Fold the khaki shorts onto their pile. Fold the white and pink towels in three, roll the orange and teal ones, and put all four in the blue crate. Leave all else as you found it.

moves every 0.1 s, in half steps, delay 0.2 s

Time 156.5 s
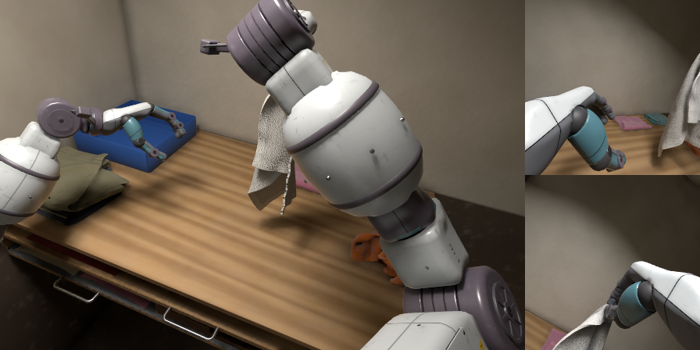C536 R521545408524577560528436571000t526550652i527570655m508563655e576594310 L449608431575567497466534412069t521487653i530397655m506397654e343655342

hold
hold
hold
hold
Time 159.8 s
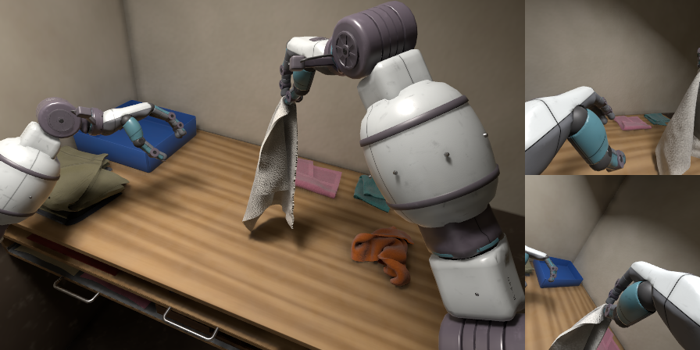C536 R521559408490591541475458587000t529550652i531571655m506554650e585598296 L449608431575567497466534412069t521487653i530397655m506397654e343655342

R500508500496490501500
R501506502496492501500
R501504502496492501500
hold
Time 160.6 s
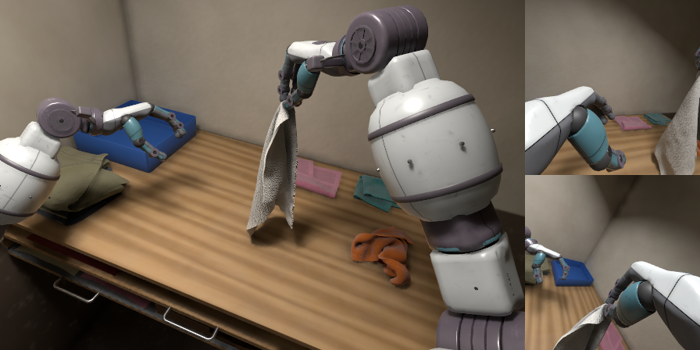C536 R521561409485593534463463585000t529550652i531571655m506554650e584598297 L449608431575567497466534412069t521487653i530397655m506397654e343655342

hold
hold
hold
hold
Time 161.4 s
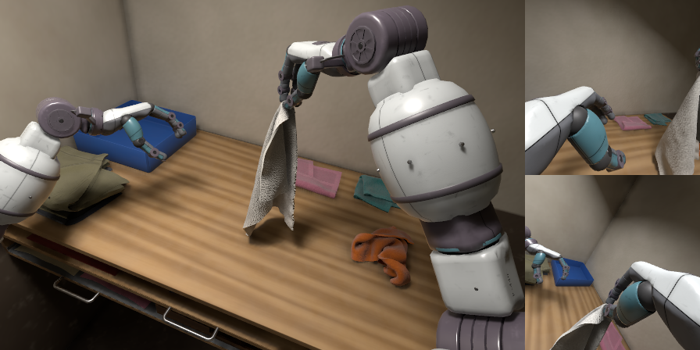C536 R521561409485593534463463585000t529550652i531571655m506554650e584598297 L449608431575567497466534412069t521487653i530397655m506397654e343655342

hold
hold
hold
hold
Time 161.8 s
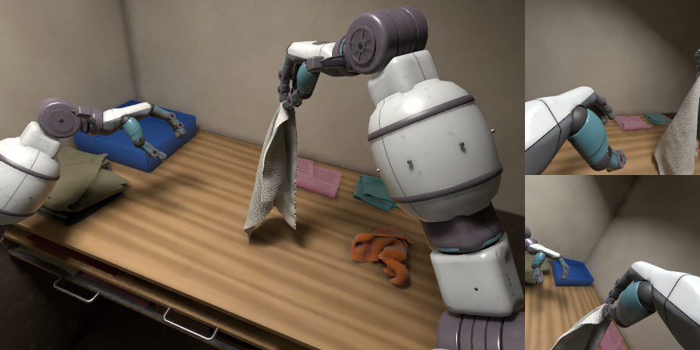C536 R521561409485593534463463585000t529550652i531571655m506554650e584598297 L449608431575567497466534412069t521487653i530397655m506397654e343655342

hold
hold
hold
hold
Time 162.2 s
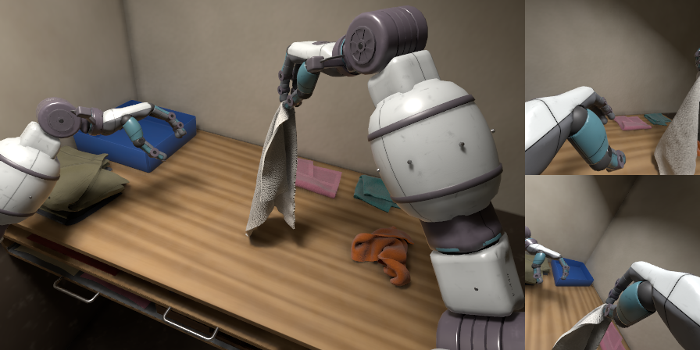C536 R521561409485593534463463585000t529550652i531571655m506554650e584598297 L449608431575567497466534412069t521487653i530397655m506397654e343655342

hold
L503502493498498497500t500497500i500502500m500502500
L508504484495496493500t500494500i500505500m500505500
L518506470490494490500t500491500i500509500m500508500
L526508460488490486500t500490500i500510500m500510500
L533512450485486482500t501493500i500504500m500502500
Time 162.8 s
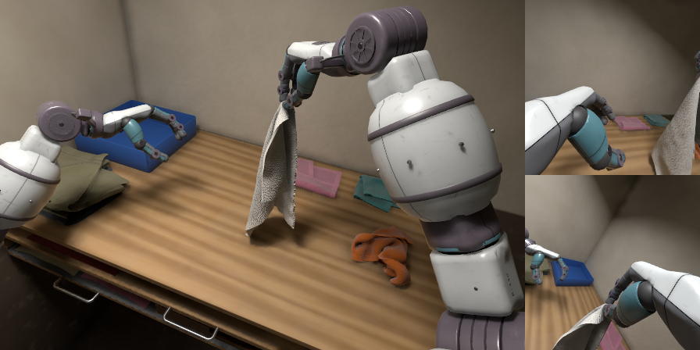C536 R521561409485593534463463585000t529550652i531571655m506554650e584598297 L450608429577564497469533411063t521483653i530400655m506400654e344656340

L540512442482484481500t500502500m499500500
L543512440483484480500t500501500i500502500m500502500
L546512443483484480500t500500501i500502500m500501500e569554431
L548514447483486480500t501485498i500510498m500505499e577552428
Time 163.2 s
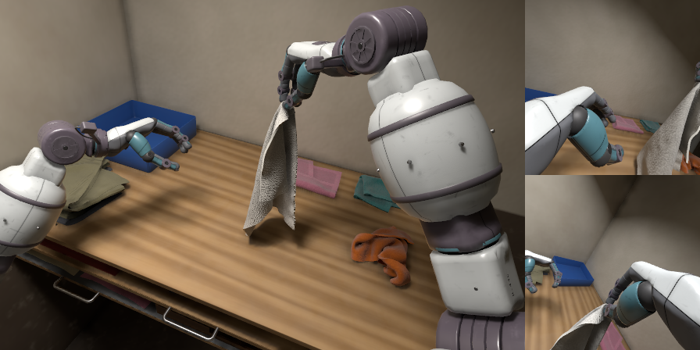C536 R521561409485593534463463585000t529550652i531571655m506554650e584598297 L456610420584555497480526406050t522476653i530407655m506405654e351665330

L550512450486486480500t500499500i500501500m500501500
L553512453487484482500t500498500i500501500e570536429
L554512455488484484500t499505501i500496501m500501501e543526440
L556510458490484483500m500501500e521516453
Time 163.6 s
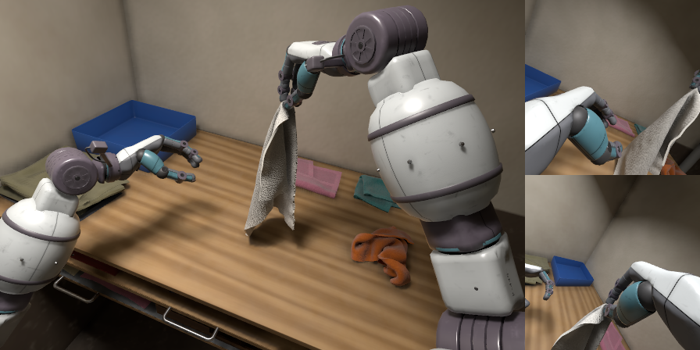C536 R521561409485593534463463585000t529550652i531571655m506554650e584598297 L468612408592540503496516401041t522471653i530412654m506408654e367676316

L557512462492484481500t500501500e517514458
L559510466493482483500e526514460
R500500500500498500500 L562510466492482486500e536512460
L563510465494482485500e543510460
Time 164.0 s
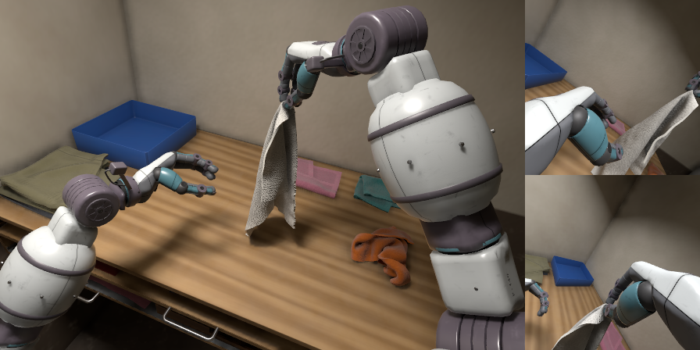C536 R521561409485593534463463585000t529550652i531571655m506554650e584598297 L478613401595530510507510401045t521475653i530409655m506409654e374680305

L565510467494484485500e546510458
L560510470495484486500e548510461
L551506476497486490500e546506465
L536508482497490492500e530504476
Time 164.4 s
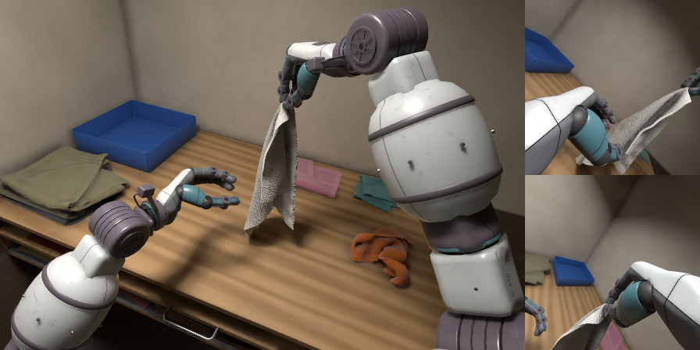C536 R521561409485593534463463585000t529550652i531571655m506553650e584598297 L493615393596518522522502403045t521475653i530409655m506409654e382683296

L524502488e517500490
L511500495499498498500e506500498
hold
hold
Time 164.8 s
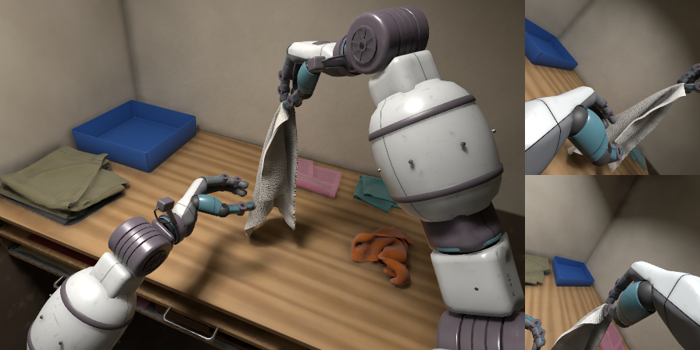C536 R521561409485593534463463585000t529550652i531571655m506553650e584598297 L500615390595514528528500404045t521475653i530409655m506409654e390683291

hold
hold
hold
hold
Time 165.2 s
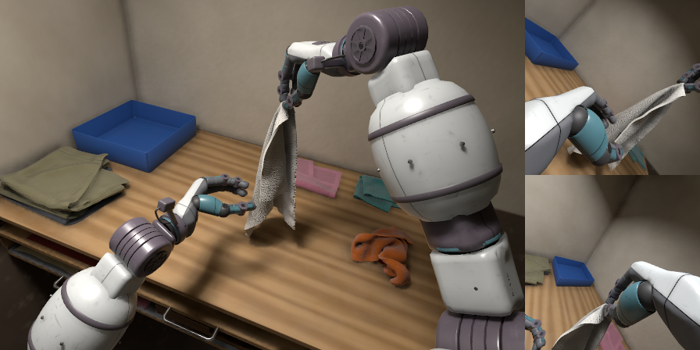C536 R521561409485593534463463585000t529550652i531571655m506553650e584598297 L500615390595514528529500404045t521475653i530409655m506409654e390683291

hold
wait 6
L503500500e493500507
L507500503e488498518
L512500504e490496524
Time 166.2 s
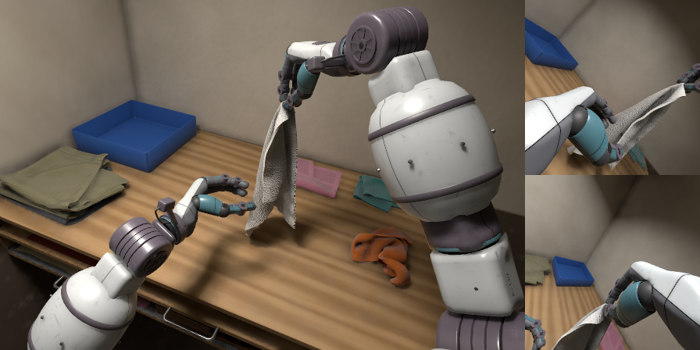C536 R521561409485593534463463585000t529550652i531571655m506553650e584598297 L500615390595514528529500404045t521475653i530409655m506409654e390683291

L518500504e496496525
L523500505e500496527
L526500506e504496529
L528500505e506496530
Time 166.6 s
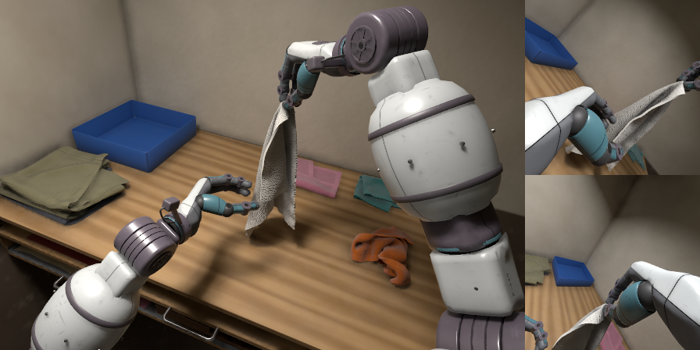C536 R521561409485593534463463585000t529550652i531571655m506553650e584598297 L502615391595514528529500404045t521475653i530409655m506409654e388683296

L526500506502500499500e505496528
L525498507e504494529
L521500505500500500500e501494529
L514498502e495492528
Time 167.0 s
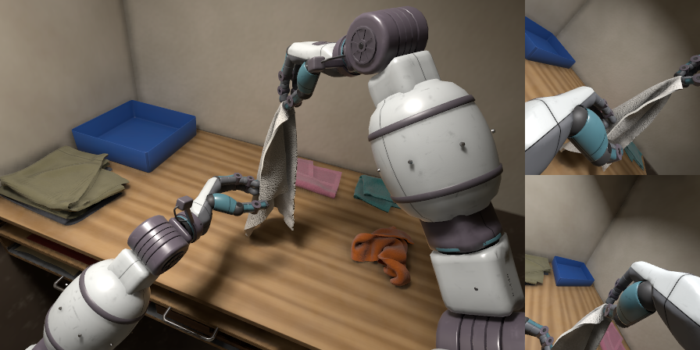C536 R521561409485593534463463585000t529550652i531571655m506553650e584598297 L508615392595514528529500404045t521475653i530409655m506409654e389682302

L508502501e490494524
L504500502e492496516
hold
hold
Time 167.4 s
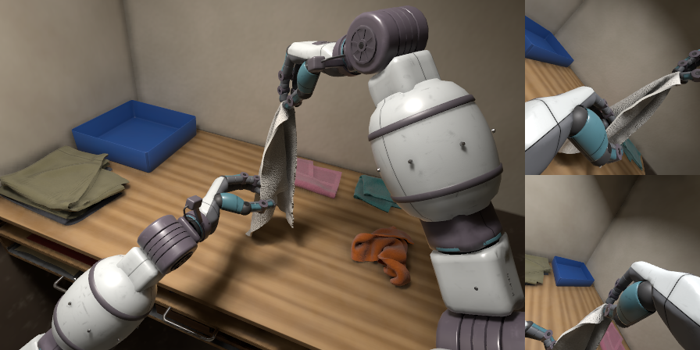C536 R521561409485593534463463585000t529550652i531571655m506553650e584598297 L511615393595514528529500404045t521475653i530409655m506409654e389680307

hold
hold
hold
hold
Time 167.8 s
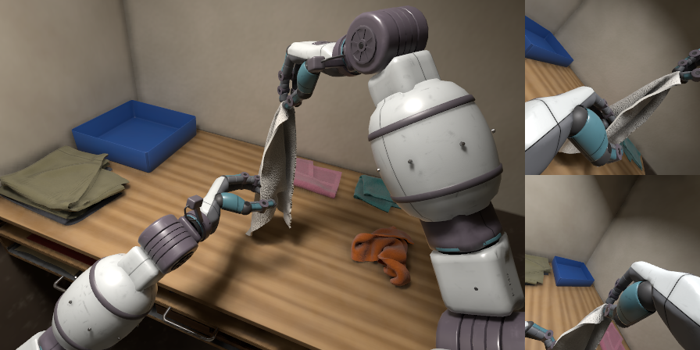C536 R521561409485593534463463585000t529550652i531571655m506553650e584598297 L512615393595514528529500404045t521475653i530409655m506409654e388680308

hold
hold
hold
hold
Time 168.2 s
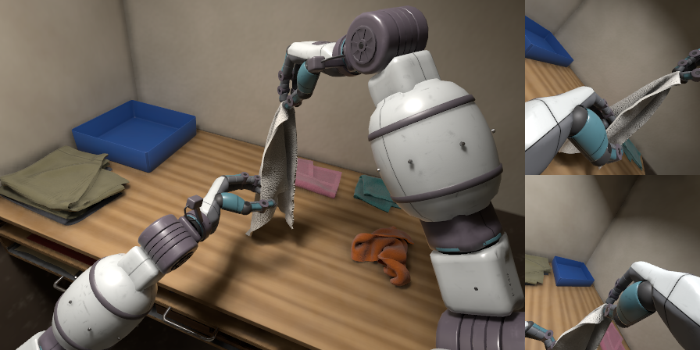C536 R521561409485593534463463585000t529550652i531571655m506553650e584598297 L511615393595514528529500404045t521475653i530409655m506409654e388680308

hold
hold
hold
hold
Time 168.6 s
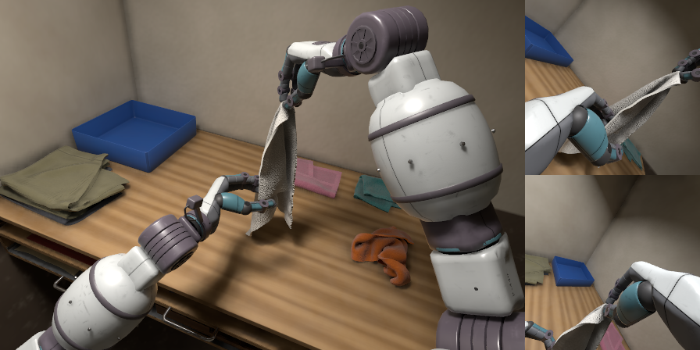C536 R521561409485593534463463585000t529550652i531571655m506553650e584598297 L512615393595514528529500404045t521475653i530409655m506409654e388680308

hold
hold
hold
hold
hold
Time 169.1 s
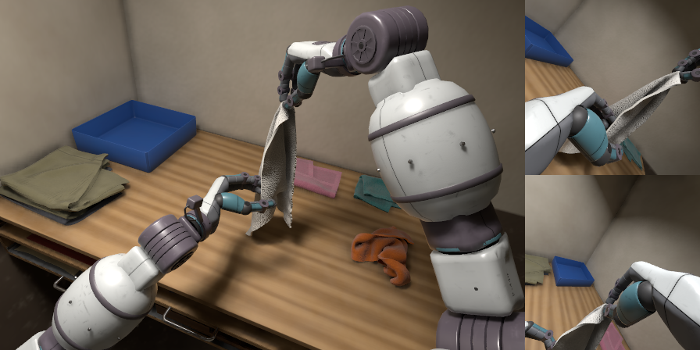C536 R521561409485593534463463585000t529550652i531571655m506553650e584598297 L512615393595514528529500404045t521475653i530409655m506409654e388680308

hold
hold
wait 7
L507500503t500499500i500501500e499498513
L512500504t500496500i500504500m500504500e501494522
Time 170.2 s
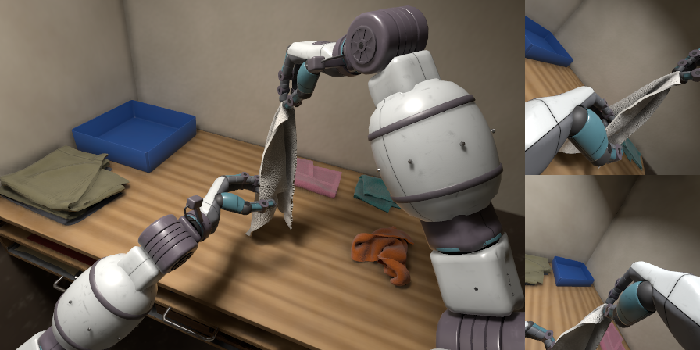C536 R521561409485593534463463585000t529550652i531571655m506553650e584598297 L512615393595514528529500404045t521475653i530409655m506409654e388680308

L511500505t500495500i500505500m500505500e500494517
L504500502t500495500i500505500
Lt500496500i500505500m500505500
Lt500496500i500505500m500505500
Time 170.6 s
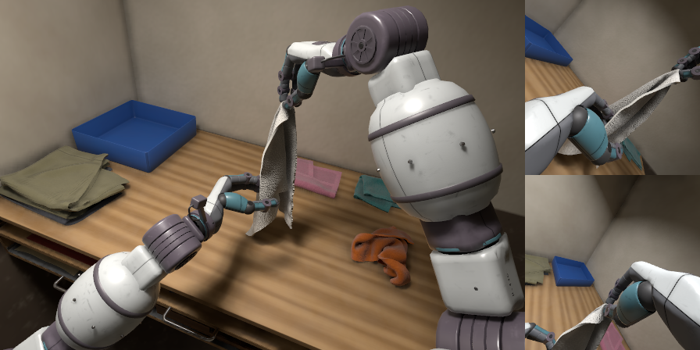C536 R521561409485593534463463585000t529550652i531571655m506553650e584598297 L513615394595514528529500404039t521472653i530412655m506412654e388679311

Lt500496500i500505500
Lt500496500i500505500m500505500
Lt500496500i500505500m500505500
Lt500496500i500505500
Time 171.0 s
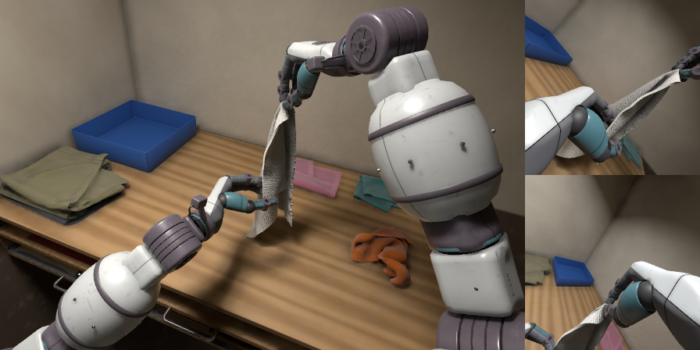C536 R521561408485593534463463585000t529550652i531571655m506553650e584598297 L513615394595514528529500404028t522467653i530418655m506418654e388679311

Lt500496500i500505500m500505500
Lt500496500i500505500m500505500
Lt500496500i500506500m500505500
Lt500496500i500506500m500505500
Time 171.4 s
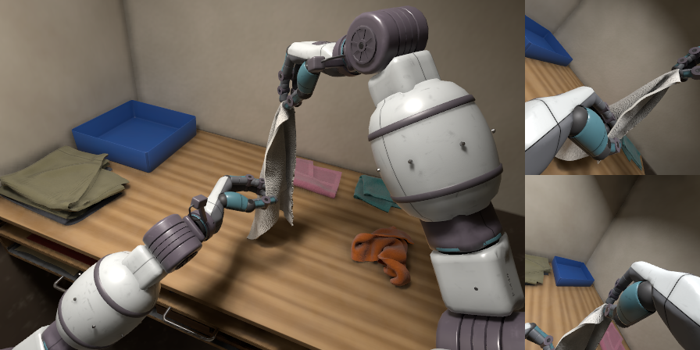C536 R521561409485593534463463585000t529550652i531571655m506553650e584598297 L513615394595514528529500404020t522463653i530424655m506422654e388679311

Lt500495500i500506500m500505500
Lt499495500i500506500m500505500
Lt499495500i500506500m500505500
Lt500495500i500507499m500505500
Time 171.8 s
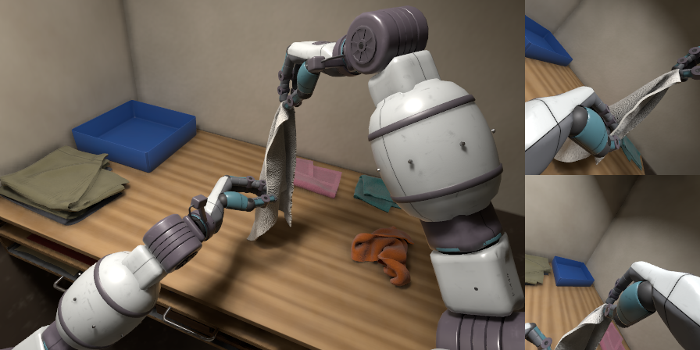C536 R521561409485593534463463585000t529550652i531571655m506553650e584598297 L513615394595514528529500404009t522459653i530430655m506429654e388679311

Lt500494500m500505500
Lt500493500m500505500
Lt500491498i499508498m500502499
Lt502477491i498517493m500507496
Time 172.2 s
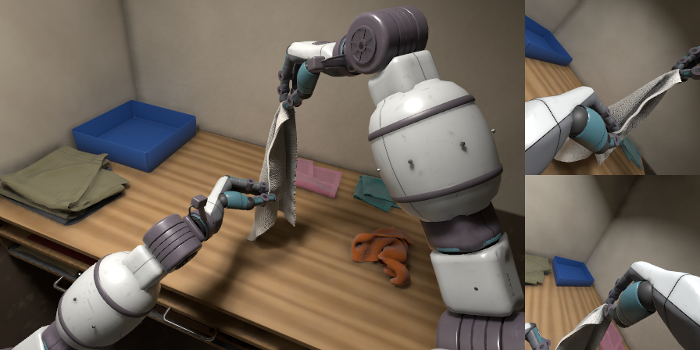C536 R521561409485593534463463585000t529550652i531571655m506553650e584598297 L513615394595514528529500404001t521455654i530435656m506434655e388679311

Lt504464485i498526489m501512494
Lt505460482i498528487m501513494
hold
hold
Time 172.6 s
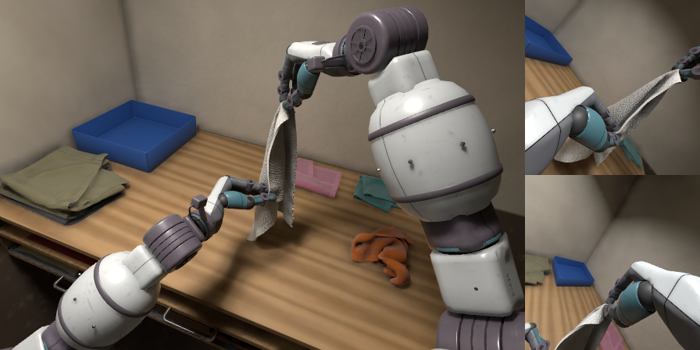C536 R521561409485593534463463585000t529550652i531571655m506553650e584598297 L513615394595514528529500404000t521454654i529435655m505437654e388679311

hold
Li497526488
hold
hold
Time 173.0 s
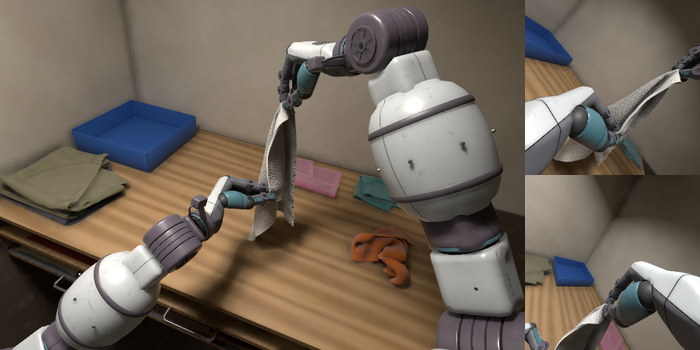C536 R521561409485593534463463585000t529550652i531571655m506553650e584598297 L513615394595514528529500404000t522453654i531437655m505440654e388679311

hold
hold
R500500503500502500500 L496498505501502502500e485494520
R499500506500504500500 L490498510501502504500e470488541
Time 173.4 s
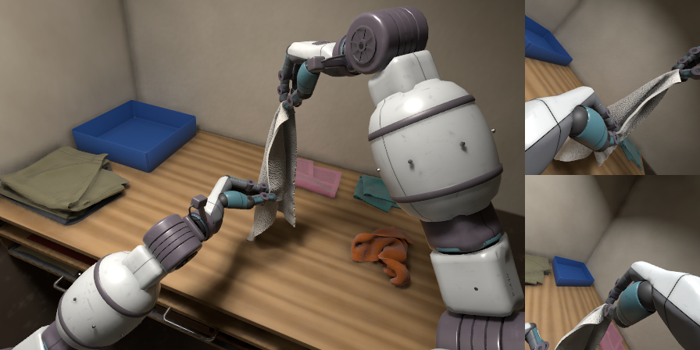C536 R521561409485593534463463585000t529550652i531571655m506553650e584598297 L513615394595514528529500404000t521454654i531437655m505440654e388679311

R498500511500506500500 L479496522503504510500e457480557
R499500516502508499500 L472494530502508513500e449472566
R499500520503510500500 L466488539504510517500e439464577
R501500522503510500500 L461488542506512518500e433456582
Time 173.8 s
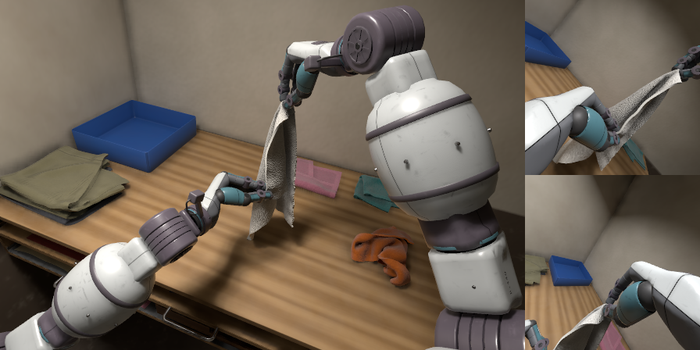C536 R521561410486593535466463586000t529550652i531571655m506553650e584598298 L511615397595518526526503404000t521454654i531437655m505440654e383677318

R501502522502512499500 L461486545507512520500e432450580
R501498522502512499500 L461484545505512521500e435444578
R499500520503512500500 L462482544505510521500e437440574
R499502520503512500500 L462484544506510518500e441440569
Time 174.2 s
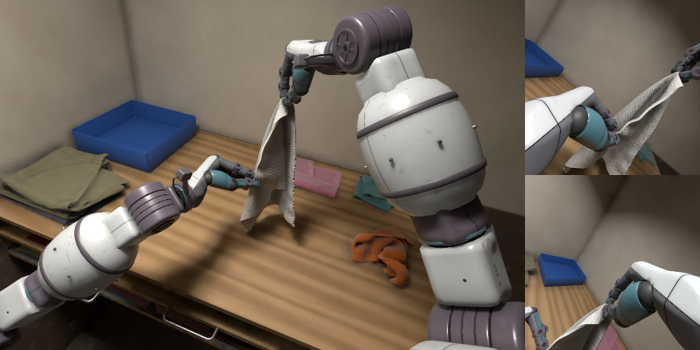C536 R521562414488592537472461588000t529550652i531571655m506553650e583598300 L504613404594528521519508402000t521453654i531437655m505440654e370669334

R499502520503512500500 L465480544506510518500e445440564
R501500522502510499500 L467480543507510520500e448438559
R501500522502510499500 L467478543507508520500e450434555
R499502520503512500500 L467480543506508518500
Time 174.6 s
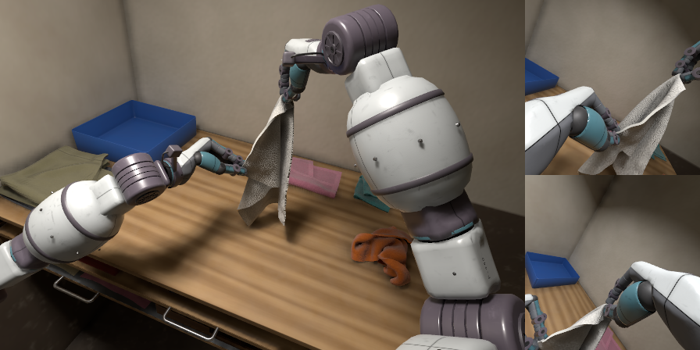C536 R521562419491592539480460589000t529550652i531571655m506553650e581598303 L495610414590542515509515402000t521453654i531437655m505440654e358657348

R498504518503512500500 L467478543507510517500
R500500517502512499500 L468474545508510519500
R501500519502512499500 L468472545510508517500
R500500517502510499500 L468470545509508516500
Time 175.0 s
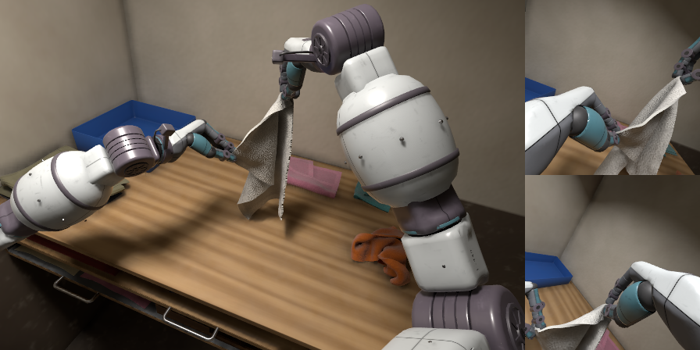C536 R521562424494591541488459590000t529550652i531571655m506553650e579597305 L488606423584553512501521402000t521453654i531437655m505441654e348643358

R500502517500510500500 L470472544509510516500
R500498517502510499500 L471466542509510516500
R498500518503510500500 L473466541510508517500e476436532
R498502518503512500500 L476464542510506517500e483440532
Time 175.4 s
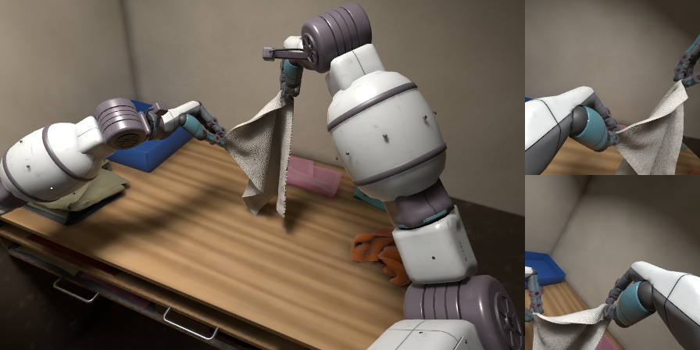C536 R522562427498591542495458591000t529550652i531571655m506553650e577597308 L482600432578562511492527404000t521453654i531437655m505441654e341631365

R501500519502512499500 L479462539509504516500e491446529
R501500519502510499500 L481464538509504516500
R500500517502510499500 L484462536510502517500
R499502516502510499500 L485464535510500517500
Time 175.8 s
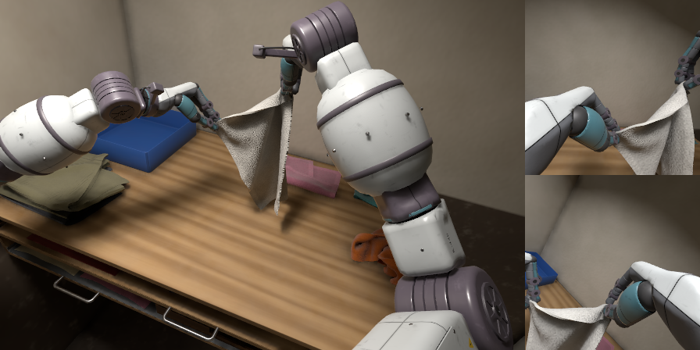C536 R522562431501590543502457590000t529550652i531571655m506554650e575597311 L476594441570570512484532407000t521453654i531437655m505441654e337619371

R500500517503510500500 L487460534510500517500
R501500519503510500500 L487458534510500517500
R498502518502510499500 L490456531510500517500
R498502518502510499500 L490456531510500517500
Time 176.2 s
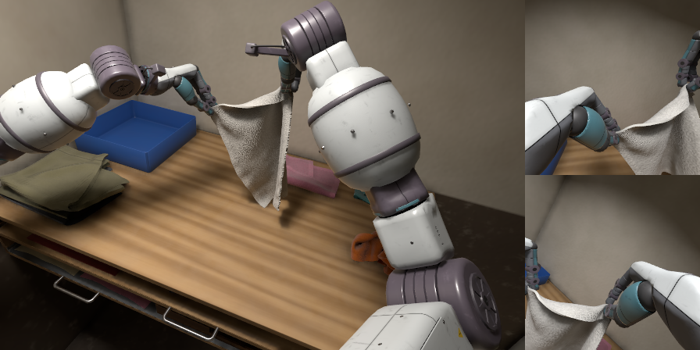C536 R522562435504590544509456589000t529550652i531571655m506554650e572596314 L473586448561578517479536409000t521453654i531437655m505441653e338610376

R500500517502510499500 L492454530513498518500
R500500517502510499500 L493452532513498518500
R500500517502510499500e491492511 L496450530512498516500
R500500517502510499500e491492511 L495448531512498516500
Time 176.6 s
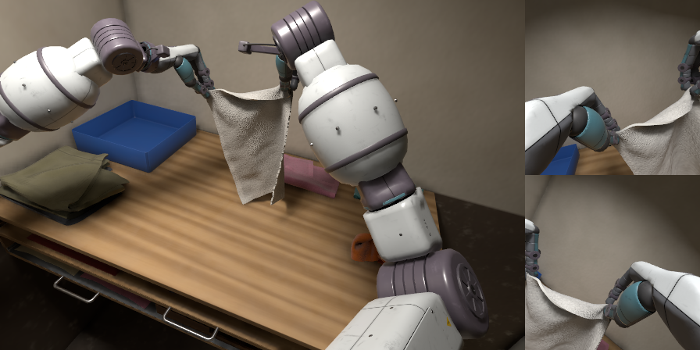C536 R522562439507589544514455588000t529551652i531571655m506554650e570596317 L471578454552583523475540412000t521452654i531437655m505441653e342601381

R500500517502510499500e489494513 L495448528513498518500
R500504517502508499500 L497450527513498518500
R500502517502508499500 L500452524512496516500
R500500514503508500500 L502456520509496513500e520460515
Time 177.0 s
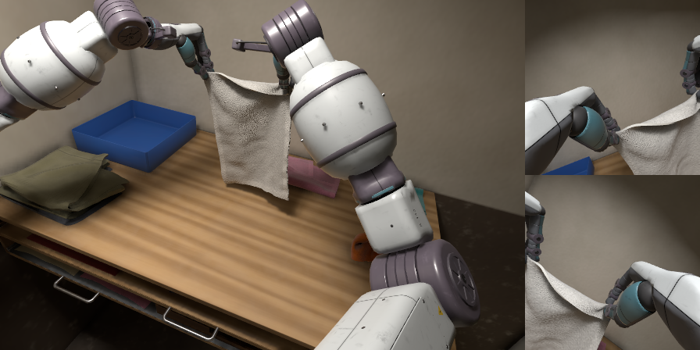C536 R522563443511589545521454586000t528551652i531571655m506554650e567594320 L469566462539587532470544415000t521452654i531437655m505440654e346593386

R499500508 L502470513507498510500
R501500504500502500500 L500480507505498507500
L501490502
hold
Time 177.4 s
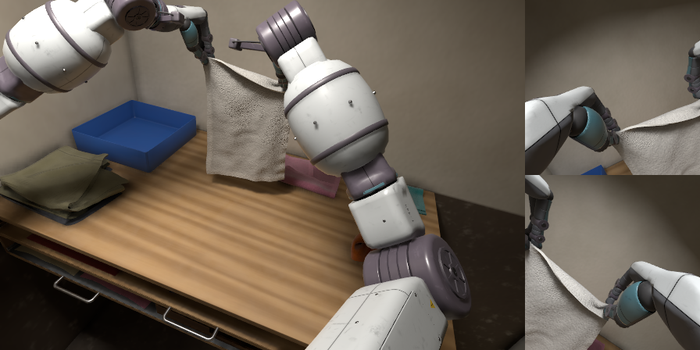C536 R522563445513588545524453585000t528551652i531571655m506554650e565594322 L469559466531588537468546418000t521452654i531437655m505440654e351585389

R500500500
hold
hold
hold
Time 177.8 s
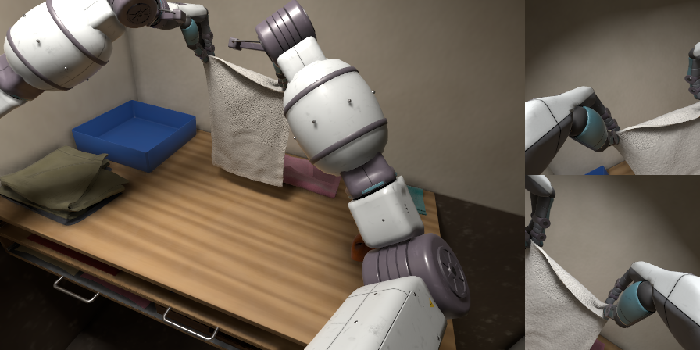C536 R522563446513588545525453585000t528551652i531571655m506554650e565594322 L469558466530588538468547418000t521452654i531437655m505440654e352584389

hold
hold
hold
hold
